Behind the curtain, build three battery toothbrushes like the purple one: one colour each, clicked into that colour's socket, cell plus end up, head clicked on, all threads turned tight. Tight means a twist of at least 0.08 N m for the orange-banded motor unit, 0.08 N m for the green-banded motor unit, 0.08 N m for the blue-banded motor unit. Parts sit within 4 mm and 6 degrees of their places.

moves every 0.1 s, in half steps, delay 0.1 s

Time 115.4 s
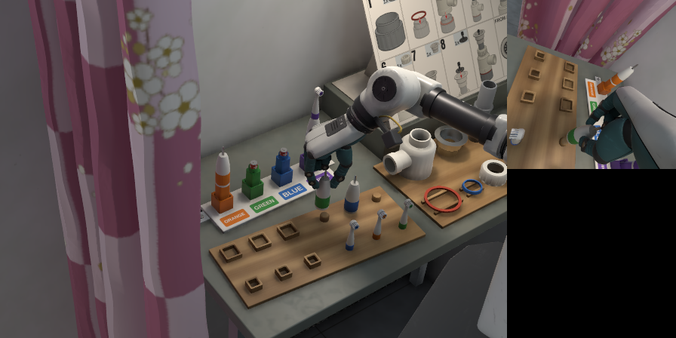C541 R537754535501600500400501491008t515529624i516561625m507544568r490540560l479539554e623707495

R428446531500492500500
R427452533500492500500t501511497m500500497r499501499l500501499
R424458533501492498500
R424468533501492498500
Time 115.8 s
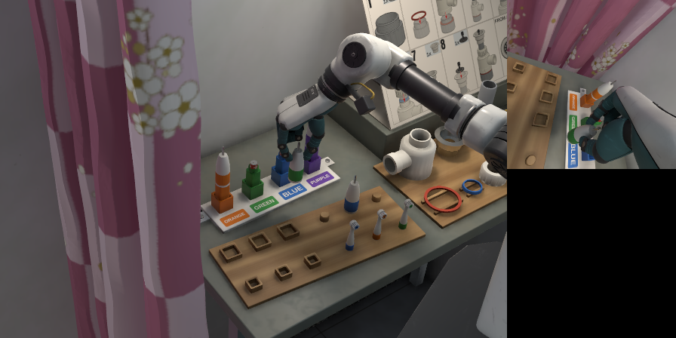C541 R523744542500600499401500486008t515530624i516561625m507544565r490541557l479540552e606704500

R424476533502492501500m500501499r500501499l500501499
R436492527502494501500
R457508517502496501500
R479514505
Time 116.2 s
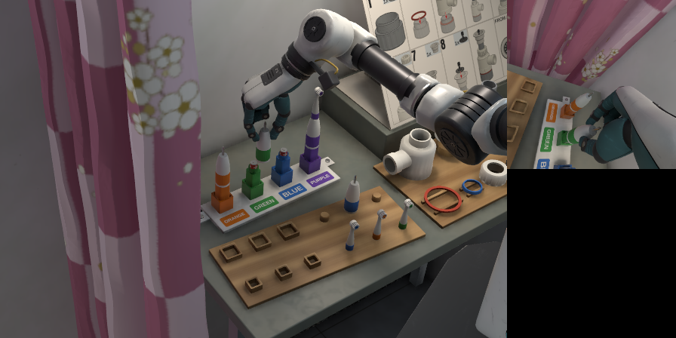C541 R508740549501600500402501480008t515530624i516561625m507545562r490542556l478541551e587695503

hold
R499498497
hold
hold
